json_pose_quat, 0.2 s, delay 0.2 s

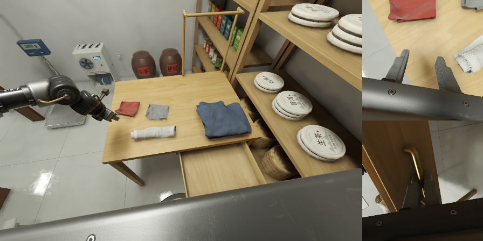R 126 -262 714, 84 0 -54, -54 -1 -84, 8. L 603 284 943, 40 -7 -92, -60 -77 -20, 46. Base. Head -9 54. Camera 124 -11 1504, 58 -9 -81, -15 -99 0
{"right": {"position": [0.126, -0.262, 0.714], "rotation": [0.337, -0.623, 0.617, -0.344], "gripper": 0.008}, "left": {"position": [0.603, 0.284, 0.943], "rotation": [0.037, -0.919, 0.336, -0.202], "gripper": 0.046}, "base": [0.000, 0.000, 0.000], "head": [-0.149, 0.949]}

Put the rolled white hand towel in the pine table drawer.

{"right": {"position": [0.107, -0.261, 0.714], "rotation": [0.338, -0.623, 0.620, -0.338], "gripper": 0.000}, "left": {"position": [0.602, 0.285, 0.943], "rotation": [0.037, -0.919, 0.336, -0.203]}, "head": [-0.151, 0.949]}
